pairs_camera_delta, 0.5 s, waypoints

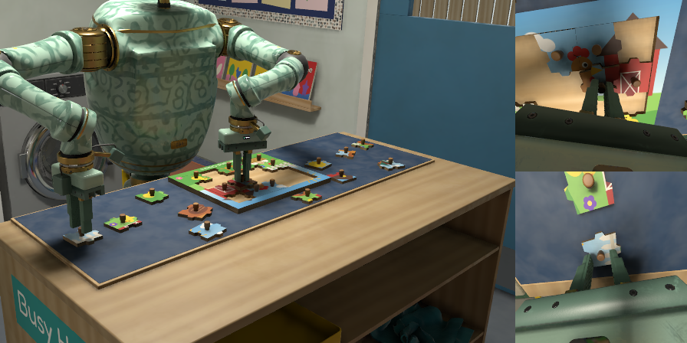R -358 106 1210, -3 94 33, 77 23 -60, 29. L -39 11 1491, -3 94 33, -92 11 -39, 11. Base. Camera 560, 3 -94 -34

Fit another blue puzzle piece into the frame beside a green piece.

R: position x=-1 y=+11 z=+4 grip=-29 | L: position x=+0 y=+9 z=+3 rotation rx=+0.0 ry=+0.0 rz=+0.0 grip=-11
